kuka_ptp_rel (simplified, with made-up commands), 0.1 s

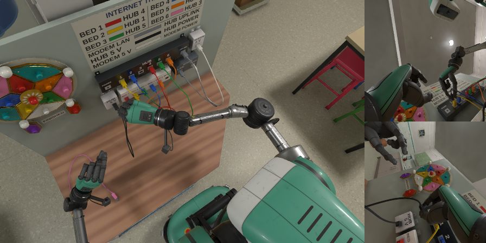R joints 95 13 -73 93 23 -43 24, 616 177 330, 78 22 -58, 21 78 59, 1, tips 16 35 124, 16 57 126, 7 45 63, -10 43 56, -22 42 51. L joints 60 79 -66 89 43 85 16, 512 311 309, 65 -72 26, 52 17 -84, 17, tips 15 -24 124, 15 -69 126, 7 -43 74, -10 -40 66, -21 -39 59. Torso joints 192. Base. Camera 238 261 1099, 28 -29 -92, -55 -83 9

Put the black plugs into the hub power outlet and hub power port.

R: PTP_REL {A1 0.17, A2 -0.22, A3 0.34, A4 -2.10, A5 0.59, A6 2.94, A7 -0.15}
